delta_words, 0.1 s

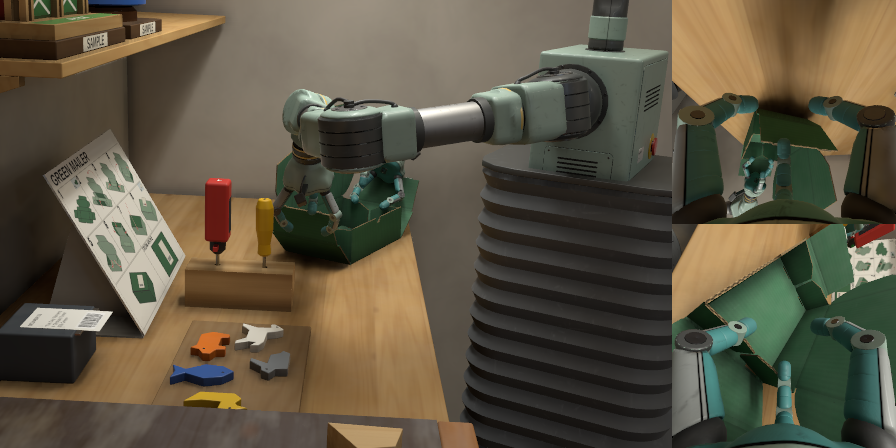R 94 483 1970, -44 53 -73, -88 -44 21, 67, tips 0 -43 145, 36 21 145, -34 20 144. L -32 456 1623, 2 93 36, -92 16 -36, 64, tips 0 39 141, 35 -20 142, -35 -20 142. Base. Camera 1438, 1 27 96, 100 -5 0

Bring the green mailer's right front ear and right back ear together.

R right 1 down 10 tipnear 1 tipright 1 open 11t500496501i500500500m484498500 L down 18 near 6 ccw 5 tipright 4 open 1t500501501i501500501m499500501 B500500500
